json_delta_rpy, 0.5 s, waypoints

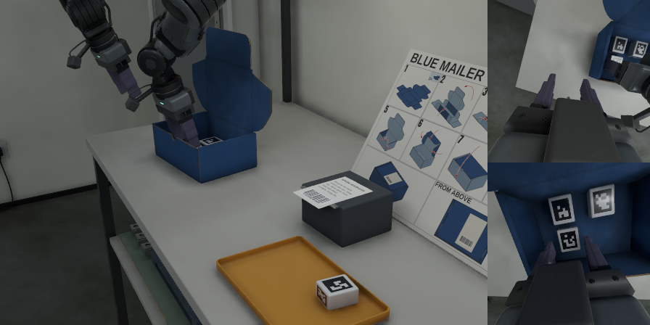R 323 102 49, 25 3 -97, 12 -99 0, 58. L 242 246 150, 37 5 -93, 13 -99 0, 50. Base. Camera -128 -1113 511, 41 83 -38, 89 -46 -4

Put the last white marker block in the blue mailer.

{"right": {"position": {"x": 13.4, "y": -86.9, "z": 87.4}, "rotation": {"roll": -0.1, "pitch": -0.1, "yaw": 0.0}}, "left": {"position": {"x": 0.6, "y": -0.5, "z": 0.0}}, "base": {"forward": 0.4, "left": 0.6, "turn_left": 0.0}}
